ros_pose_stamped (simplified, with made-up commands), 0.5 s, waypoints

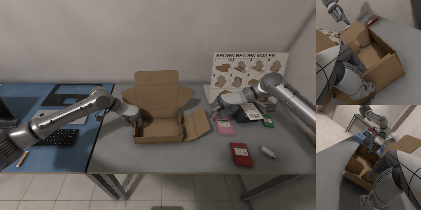R 553 -273 131, -2 28 -96, 1 96 28, 23, tips 14 23 134, 16 78 135, 7 47 80, -11 44 71. L 556 110 53, 0 -12 -99, 1 99 -12, 0, tips 17 -39 134, 18 -59 133, 7 -49 66, -11 -47 60. Base. Head 0 47. Camera 135 -1 659, 68 0 -73, 0 -100 0
right_pose: {position: {x: 0.5533, y: -0.2727, z: 0.1310}, orientation: {x: -0.005, y: -0.990, z: -0.143, w: 0.008}}
right_gripper: {position: 0.0227}
right_thumb: {thumb_x: 0.0141, thumb_y: 0.0234, thumb_z: 0.1345}
right_index: {index_x: 0.0163, index_y: 0.0780, index_z: 0.1354}
right_middle: {middle_x: 0.0066, middle_y: 0.0467, middle_z: 0.0798}
right_ring: {ring_x: -0.0106, ring_y: 0.0435, ring_z: 0.0714}
left_pose: {position: {x: 0.5561, y: 0.1097, z: 0.0527}, orientation: {x: 0.004, y: 0.998, z: -0.062, w: 0.003}}
left_gripper: {position: 0.0000}
left_thumb: {thumb_x: 0.0167, thumb_y: -0.0393, thumb_z: 0.1335}
left_index: {index_x: 0.0178, index_y: -0.0592, index_z: 0.1331}
left_middle: {middle_x: 0.0074, middle_y: -0.0491, middle_z: 0.0660}
left_ring: {ring_x: -0.0108, ring_y: -0.0468, ring_z: 0.0605}
base: {forward: 0.0000, left: 0.0000, turn_left: 0.000}
head: {pan: -0.001, tilt: 0.819}

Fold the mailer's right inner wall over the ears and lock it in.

right_pose: {position: {x: 0.5527, y: -0.2726, z: 0.1311}, orientation: {x: -0.005, y: -0.990, z: -0.143, w: 0.008}}
right_gripper: {position: 0.0230}
right_thumb: {thumb_x: 0.0143, thumb_y: 0.0230, thumb_z: 0.1347}
right_index: {index_x: 0.0161, index_y: 0.0776, index_z: 0.1353}
right_middle: {middle_x: 0.0062, middle_y: 0.0474, middle_z: 0.0795}
right_ring: {ring_x: -0.0106, ring_y: 0.0435, ring_z: 0.0715}
left_pose: {position: {x: 0.5550, y: 0.1101, z: 0.0542}, orientation: {x: 0.005, y: 0.995, z: -0.095, w: 0.000}}
left_thumb: {thumb_x: 0.0187, thumb_y: -0.0639, thumb_z: 0.1233}
left_index: {index_x: 0.0207, index_y: -0.0413, index_z: 0.1253}
left_middle: {middle_x: 0.0074, middle_y: -0.0484, middle_z: 0.0677}
left_ring: {ring_x: -0.0108, ring_y: -0.0467, ring_z: 0.0609}
